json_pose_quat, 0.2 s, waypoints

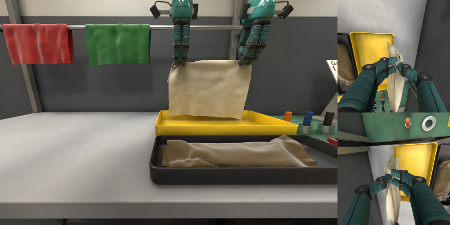R 591 -236 214, 24 1 -97, -97 0 -24, 0, tips 0 -12 145, 12 2 145, -12 1 147. L 591 -34 214, 24 0 -97, 97 -1 24, 0, tips 0 12 145, 12 -1 145, -12 -1 147. Base. Head 0 13. Camera 193 0 135, 98 0 -22, 0 -100 0
{"right": {"position": [0.591, -0.236, 0.214], "rotation": [0.090, -0.701, 0.702, -0.083], "gripper": 0.000, "thumb": [0.000, -0.012, 0.145], "index": [0.012, 0.002, 0.145], "middle": [-0.012, 0.001, 0.147]}, "left": {"position": [0.591, -0.034, 0.214], "rotation": [0.086, 0.706, 0.698, 0.087], "gripper": 0.000, "thumb": [0.000, 0.012, 0.145], "index": [0.012, -0.001, 0.145], "middle": [-0.012, -0.001, 0.147]}, "base": [0.000, 0.000, 0.000], "head": [0.001, 0.219]}

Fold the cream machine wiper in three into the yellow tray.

{"right": {"position": [0.588, -0.236, 0.211], "rotation": [0.087, -0.702, 0.702, -0.080], "gripper": 0.001, "thumb": [0.000, 0.006, 0.136], "index": [0.012, -0.009, 0.139], "middle": [-0.012, -0.014, 0.139]}, "left": {"position": [0.588, -0.034, 0.211], "rotation": [0.083, 0.706, 0.698, 0.084], "thumb": [0.000, -0.006, 0.136], "index": [0.012, 0.011, 0.139], "middle": [-0.012, 0.013, 0.139]}, "head": [0.001, 0.221]}
